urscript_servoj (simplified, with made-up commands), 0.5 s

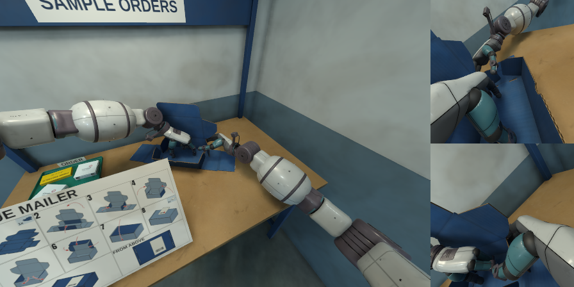R joints 68 29 -51 95 57 -30 76, 800 98 75, -1 96 -30, 99 -3 -15, 68, tips 22 22 154, 29 108 155, 5 112 154. L joints 118 48 -110 85 126 -45 -61, 777 202 22, 1 -1 -100, -20 98 -1, 62, tips 23 -1 153, 22 -112 155, 9 -54 91. Torso joints 424. Base. Head 3 40. Camera 224 3 567, 77 4 -64, 5 -100 0
right: servoj([1.1781, 0.5002, -0.8820, 1.6598, 0.9942, -0.5171, 1.3337])
right: rq_move(109)
right: set_thumb([0.022, 0.022, 0.154])
right: set_index([0.029, 0.108, 0.155])
right: set_middle([0.005, 0.112, 0.154])
left: servoj([2.0602, 0.8355, -1.9162, 1.4875, 2.1929, -0.7911, -1.0562])
left: rq_move(122)
left: set_thumb([0.023, -0.001, 0.153])
left: set_index([0.022, -0.112, 0.155])
left: set_middle([0.009, -0.054, 0.091])
set_torso([0.424])
set_base([0.000, 0.000, 0.0000])
set_head([0.0513, 0.6985])

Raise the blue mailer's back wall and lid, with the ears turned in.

right: servoj([1.1834, 0.4966, -0.8890, 1.6474, 1.0067, -0.5022, 1.3106])
right: rq_move(33)
right: set_thumb([0.021, -0.005, 0.153])
right: set_index([0.030, 0.122, 0.154])
right: set_middle([0.006, 0.122, 0.154])
left: servoj([2.0560, 0.8335, -1.9124, 1.4808, 2.1922, -0.7958, -1.0594])
left: rq_move(125)
left: set_thumb([0.022, -0.003, 0.153])
left: set_index([0.021, -0.113, 0.155])
set_base([0.000, 0.000, 0.0004])
